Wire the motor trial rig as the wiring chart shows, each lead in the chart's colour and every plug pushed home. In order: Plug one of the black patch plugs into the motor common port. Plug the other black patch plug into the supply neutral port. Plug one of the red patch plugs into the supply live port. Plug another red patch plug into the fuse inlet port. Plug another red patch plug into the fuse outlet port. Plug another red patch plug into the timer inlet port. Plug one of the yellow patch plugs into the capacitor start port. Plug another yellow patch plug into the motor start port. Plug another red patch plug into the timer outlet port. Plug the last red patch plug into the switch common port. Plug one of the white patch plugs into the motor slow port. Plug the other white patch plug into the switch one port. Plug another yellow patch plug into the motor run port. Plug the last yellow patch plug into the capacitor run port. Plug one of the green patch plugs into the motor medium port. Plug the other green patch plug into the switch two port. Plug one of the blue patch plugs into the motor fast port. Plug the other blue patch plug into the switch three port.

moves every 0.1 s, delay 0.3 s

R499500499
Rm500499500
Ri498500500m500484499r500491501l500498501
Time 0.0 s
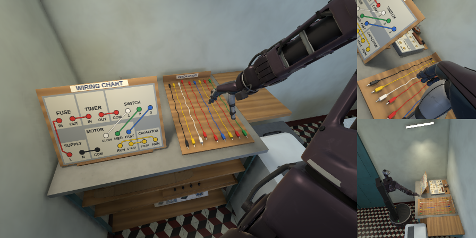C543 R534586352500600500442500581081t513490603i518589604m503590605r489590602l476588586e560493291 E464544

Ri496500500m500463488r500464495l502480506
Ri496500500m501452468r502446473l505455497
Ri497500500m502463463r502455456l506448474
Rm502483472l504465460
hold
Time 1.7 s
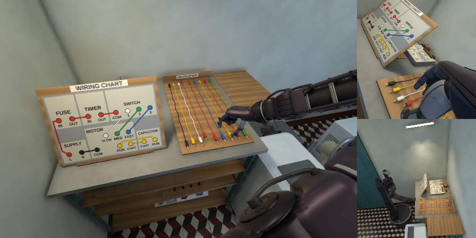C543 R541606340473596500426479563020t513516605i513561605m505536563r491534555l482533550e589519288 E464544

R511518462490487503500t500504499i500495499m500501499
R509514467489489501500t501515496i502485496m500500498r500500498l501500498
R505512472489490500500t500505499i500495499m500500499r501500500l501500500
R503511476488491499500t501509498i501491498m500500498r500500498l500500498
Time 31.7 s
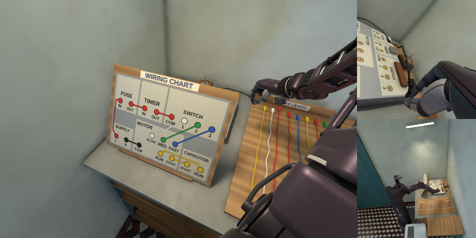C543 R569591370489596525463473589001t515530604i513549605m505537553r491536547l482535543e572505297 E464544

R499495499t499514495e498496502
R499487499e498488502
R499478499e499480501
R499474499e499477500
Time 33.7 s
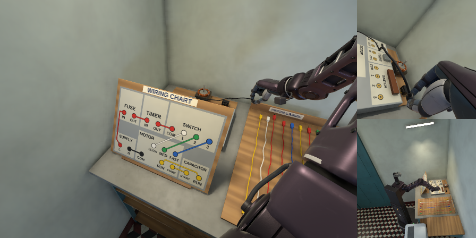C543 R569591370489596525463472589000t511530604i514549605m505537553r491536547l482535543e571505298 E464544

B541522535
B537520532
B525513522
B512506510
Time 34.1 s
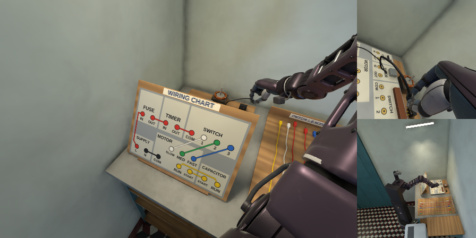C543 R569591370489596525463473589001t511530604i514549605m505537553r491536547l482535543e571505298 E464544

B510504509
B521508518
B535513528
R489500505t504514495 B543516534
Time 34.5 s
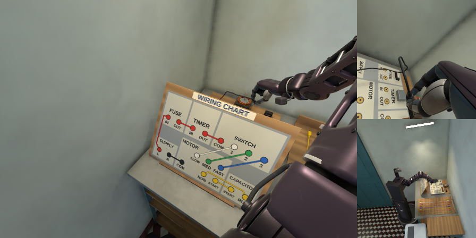C543 R570591370489596526463472589001t512530604i514549605m505537553r491536547l482535543e571506298 E464544

B542516534
B533512527
B518506515
hold
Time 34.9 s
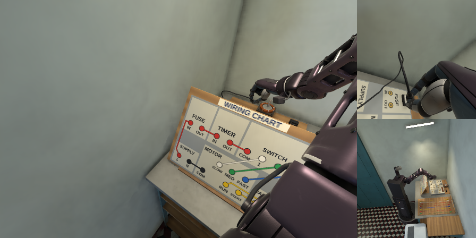C544 R569591370490596525463473589001t512530604i514549605m505537553r491536547l482535543e572505296 E464544

hold
hold
hold
hold
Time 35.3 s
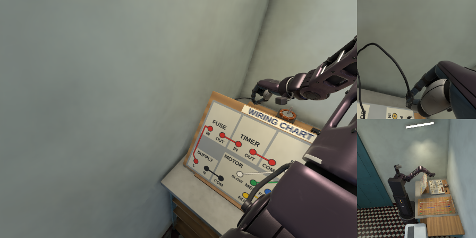C543 R569591370489596525463472589001t513530604i514549605m505537553r491536547l482535543e571505298 E464544

hold
hold
hold
hold
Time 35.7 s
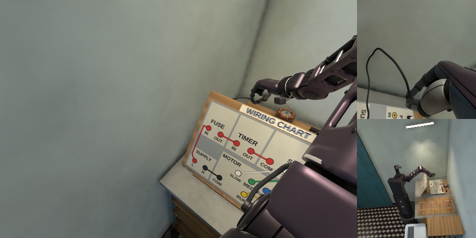C543 R569591370489596525463472589001t513530604i514549605m505537553r491536547l482535543e571505298 E464544

hold
hold
E496500
Rt504514495 E477499
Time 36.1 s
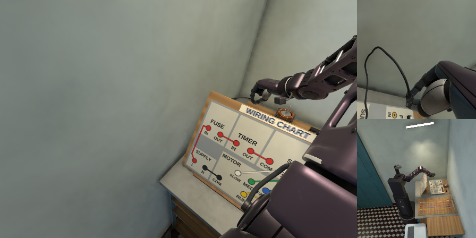C543 R569591370489596525463472589001t513530604i514549605m505537553r491536547l482535543e571505298 E464544

E447498
E413497
E389496
E379496
E385496
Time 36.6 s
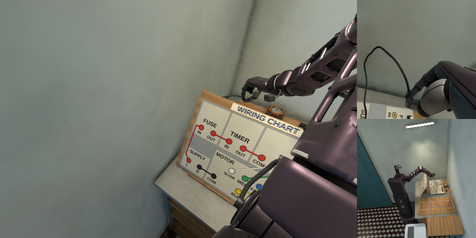C543 R550591378486596524452472583001t515530604i514549605m505537553r491536547l482535543e561505307 E457543

E409497
E444498
hold
hold
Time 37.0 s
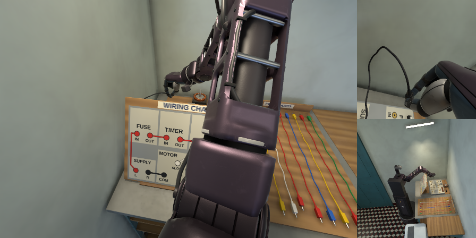C542 R471592384476596514418472550001t515530604i514549605m505537553r491536547l482535543e516506327 E428542

Rt500514495
hold
hold
hold
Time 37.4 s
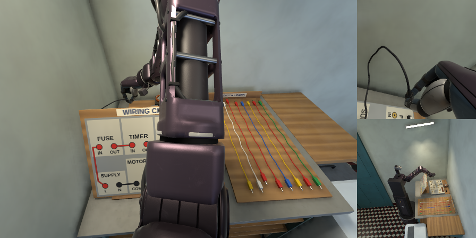C542 R450592379475596511412472538001t515530604i514549605m505537553r491536547l482535543e502506328 E420542

hold
R500510500493500502500
R500521501485499504500
R501530501481498504500
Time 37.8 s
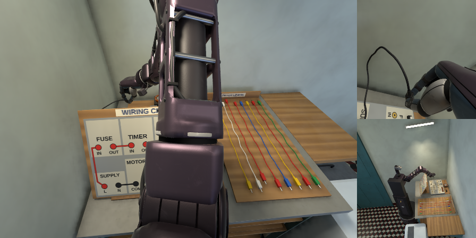C542 R450592378474596511412472538001t514530604i514549605m505537553r491536547l482535543e502506328 E420542

R503533498480497503500
R504531495480497502500
R503528492481497501500
R501525490481497499500
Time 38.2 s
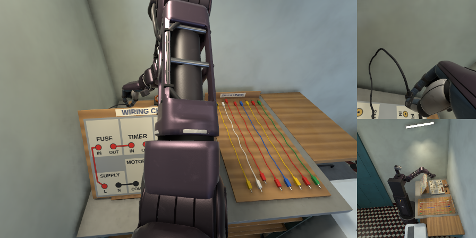C542 R450601378470595490412477541001t514530604i514549605m505537553r491536547l482535543e499516335 E420542

R499523489481496498500
R497521490481496497500
R495520490481496497500e490534509
R494519491482496496500e492535508
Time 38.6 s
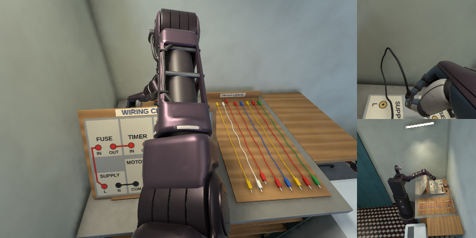C542 R451612374471588463410488542001t514530604i514549605m505537553r491536547l482535543e496529341 E420542

R494517492483496496500e497537507
R496509496489498497500e501525504
R499503498
hold
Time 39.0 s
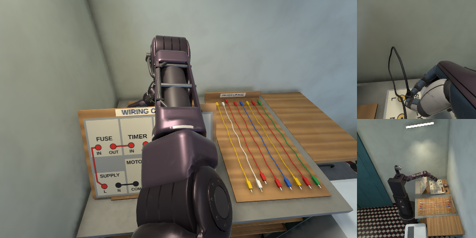C542 R449620370478577440407503537001t514530604i514549605m505537553r491536547l482535543e493543344 E420542

hold
R500499499
hold
hold
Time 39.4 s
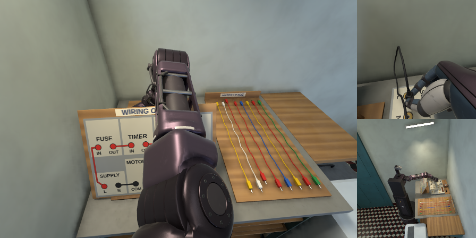C542 R449621369480573434407508536001t514530604i514549605m505537553r491536547l482535543e493545345 E420542

hold
R505502494501500503500
R510505491501500505500
R508505492
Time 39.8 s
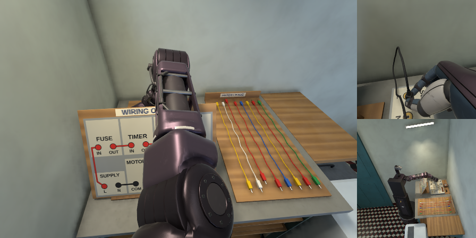C542 R449621370480573434407507536001t514530604i514549605m505537553r491536547l482535543e493545344 E420542

R504504496
R500504498t500515495
R500504498
R500504498
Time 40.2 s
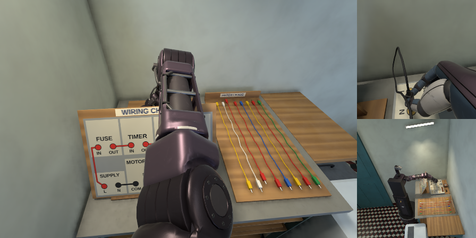C542 R451623367477572435407503536001t514530604i514549605m505537553r491536547l482535543e496545345 E420542

R500504499
R500503499
R500503499
hold
